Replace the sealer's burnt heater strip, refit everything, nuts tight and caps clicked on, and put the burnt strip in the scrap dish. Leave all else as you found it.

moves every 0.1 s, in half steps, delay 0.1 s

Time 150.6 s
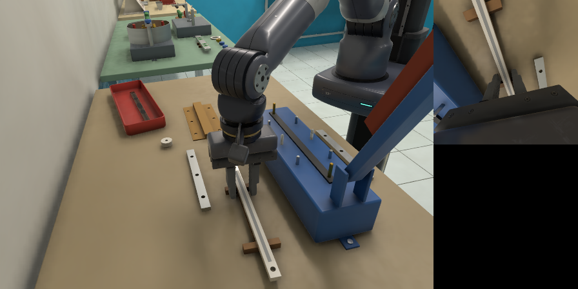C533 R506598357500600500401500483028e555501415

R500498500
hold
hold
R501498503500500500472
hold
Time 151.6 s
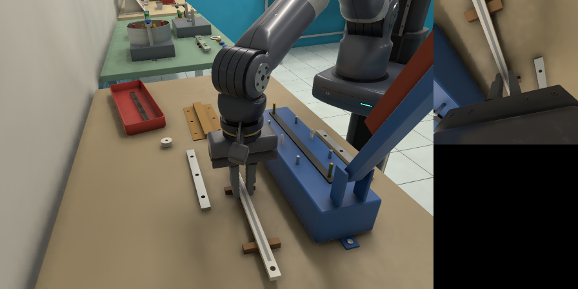C533 R506594357500600500401500483015e556500415

R501412503
R502404507
R511414527
R522428550
R537456569
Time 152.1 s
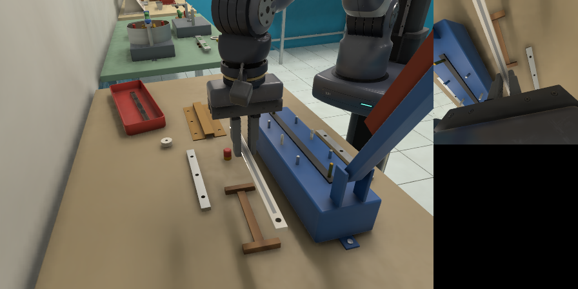C533 R509573363500600500401500483015e561485423

R546482580
R543496588
R540498591500502500500
R549498583500500500500
R562498569500496500500
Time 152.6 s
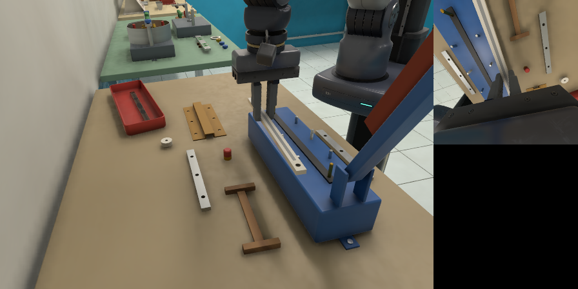C533 R521571385500600499401499484015e572469438

R564506540503492499500
R555512513503492499500
R530510500
R509502499498498499500
hold
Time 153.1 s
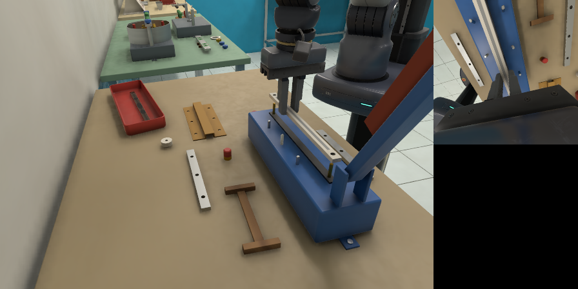C533 R533573390500600500402500478015e578465441

R499498502
hold
R501506503
R502512501
R502518501
R499520502
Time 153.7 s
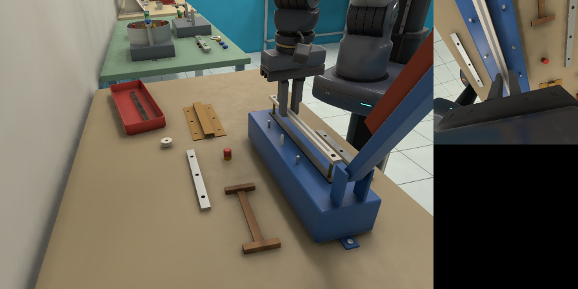C533 R533575389500600500402500478015e577466440

R499512502
hold
hold
R501506503
R501514503
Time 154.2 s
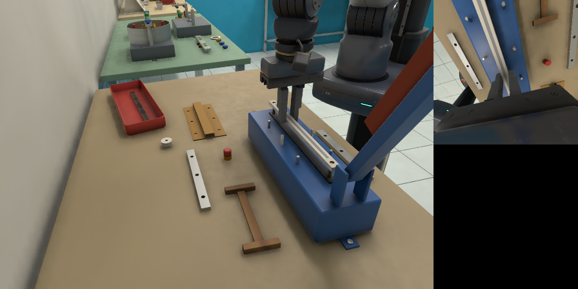C533 R533578390500600500402500478015e576466440

R499516502
R499512502
R499512502
R500512500
R500508500
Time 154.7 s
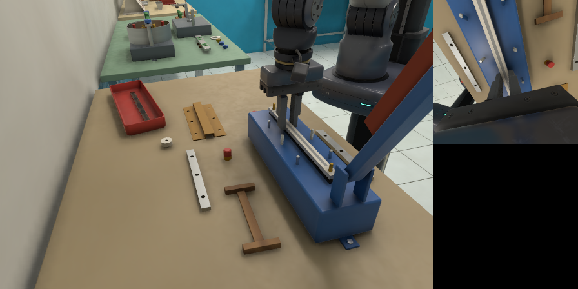C533 R533583389500600500402500478015e574468438

hold
R501498503
hold
R501498503500500500515
hold
hold
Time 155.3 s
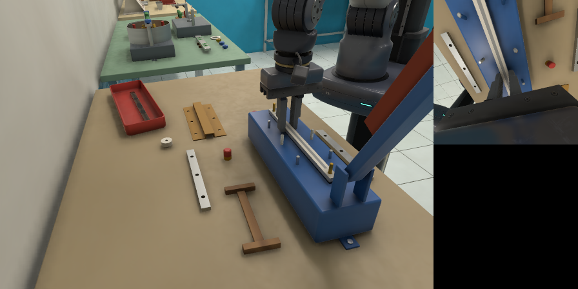C533 R533583390500600500402500478029e574468438

hold
R499494502
R499466502
R493438502
R454446503
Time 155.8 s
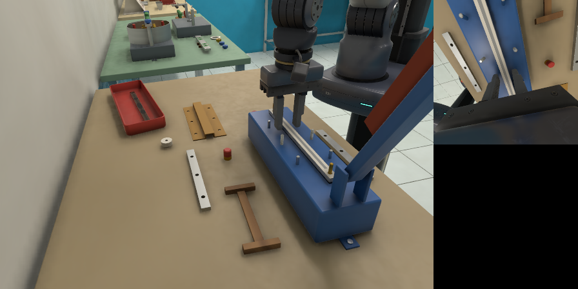C533 R532578389500600500402500478030e576466440

R411474506
R392496506
R398512506
R411540506
R428564506
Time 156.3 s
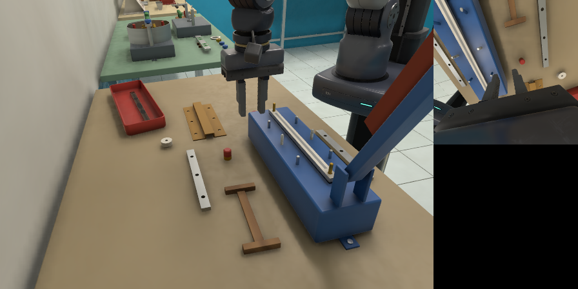C533 R509575391500600500402500478030e562474438

R456572503
R482566502
R495540502
hold
hold
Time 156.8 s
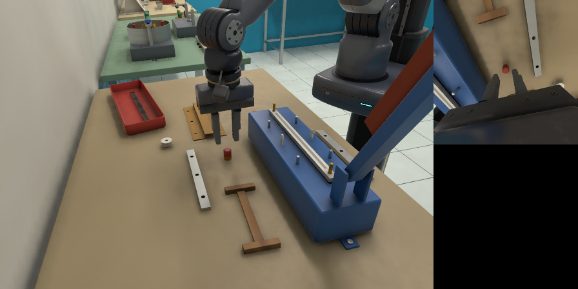C533 R500590392500600500402500478030e554482434

R502498501
hold
hold
R502498501
hold
R502498501
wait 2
R501522503
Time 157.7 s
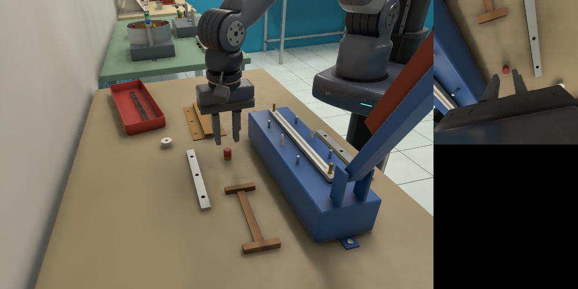C533 R500590391500600500402500478030e555482434

R501546503
R501552503
R500542500
R502524501
hold
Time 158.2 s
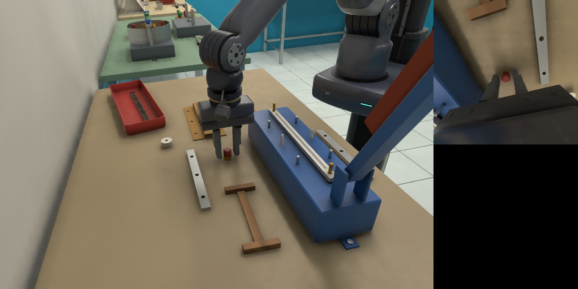C533 R500601391500600500402500478030e551488431

R501498503
hold
hold
hold
R501498503500500500470
hold
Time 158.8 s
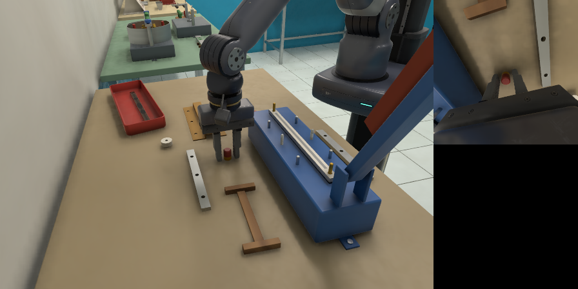C533 R500601391500600500402500478024e551488431

hold
hold
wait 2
R502480501
R502448501
R502418501
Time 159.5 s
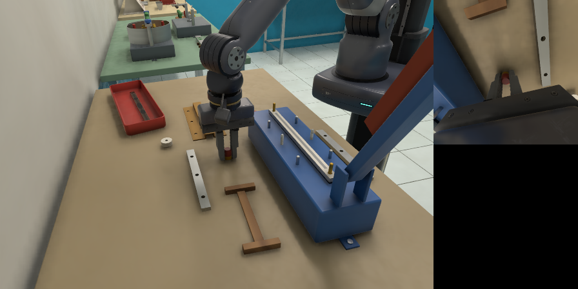C533 R501598391500600500402500478017e553485433

R505402498
R515404486
R532416469
R549436452
R562462439
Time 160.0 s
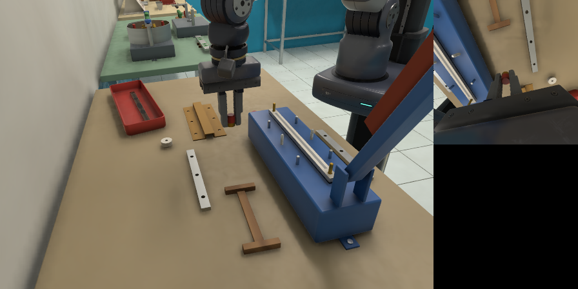C533 R507573385500600500402500478017e563475435

R569482433
R572494430
R574498429
R574500429
R572500430
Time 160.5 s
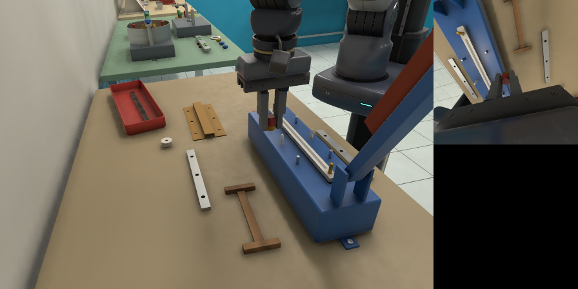C533 R524571367500600501402500478017e571476426

R572498430
R565502436
R552510449
R536512466
R515506486
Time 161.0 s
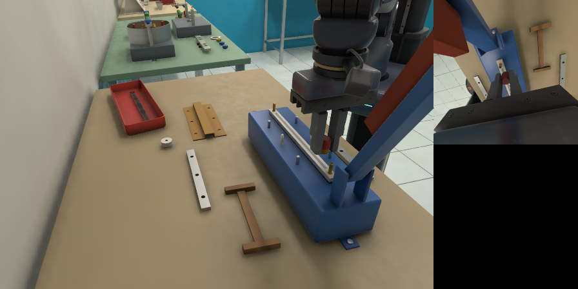C533 R541573349500600501402500478017e577481417

hold
hold
hold
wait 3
R499496504
hold
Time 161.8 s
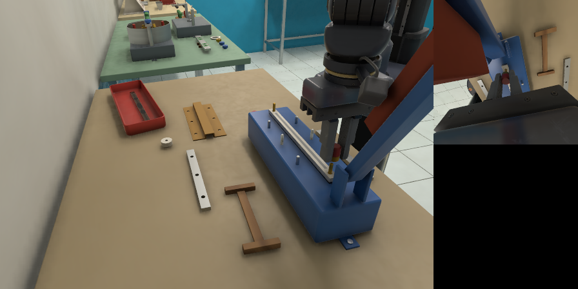C533 R542573348500600500402500478017e577481417

hold
hold
R501506504
R501512504
R501516504
R501516503
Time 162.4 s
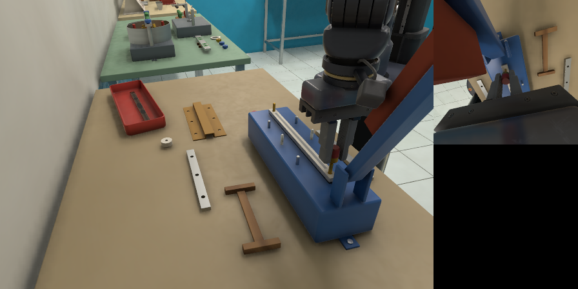C533 R542575348500600500402500478017e577481417

hold
hold
hold
R501506504
R501516503
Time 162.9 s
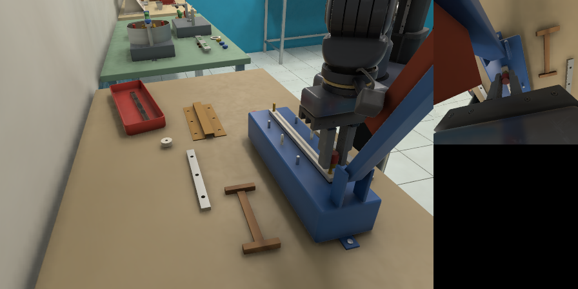C533 R542577348500600500402500478017e577482416

R499520502
R499520502
R499520502
R501524504
R501524504
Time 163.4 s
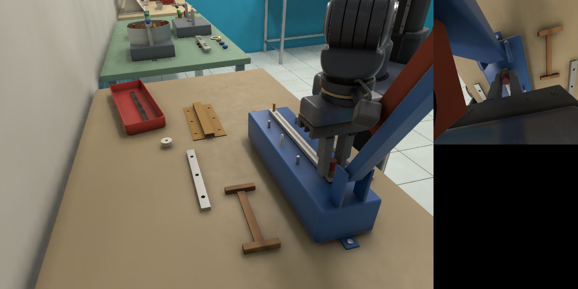C533 R542581348500600499402499478017e576483415

hold
hold
R501508504
R501498504
R501494504
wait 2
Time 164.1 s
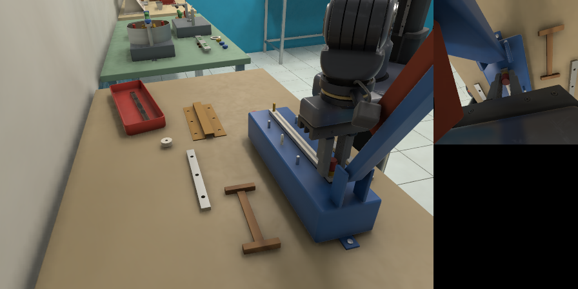C533 R542580348500600500402500478017e576483416

hold
R501498503500500500510
R501498503500500500507
hold
R499498502
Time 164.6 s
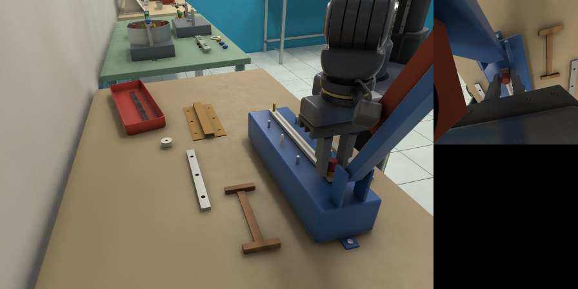C533 R542580348500600500402500478024e576483416

R499496502
R499488502
R501480503
R501484503
hold
hold
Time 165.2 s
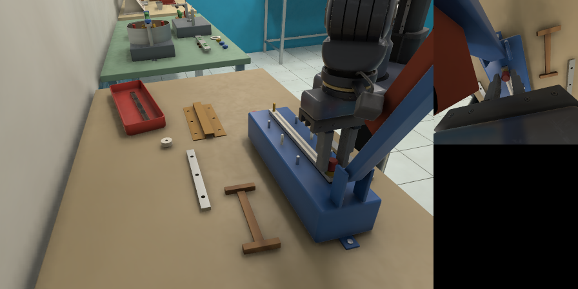C533 R542577348500600500402500478024e577482416

hold
R499498504500500500476
hold
hold
R501498503
R501494503
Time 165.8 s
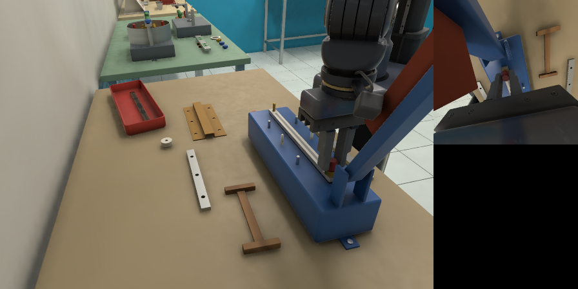C533 R542577348500600500402500478017e577482416

R501488503
hold
R501504503
R499514502
R499516502
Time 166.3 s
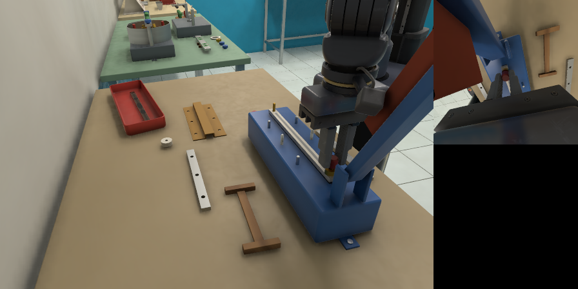C533 R542577348500600500402500478017e577482416

R499518502
R501526503
R501530503
hold
hold
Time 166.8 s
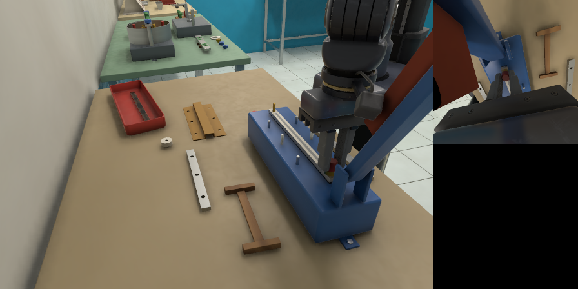C533 R542578348500600500402499478017e577482416

R501512503
R501498503
R501496503
hold
hold
R501494503500500500513
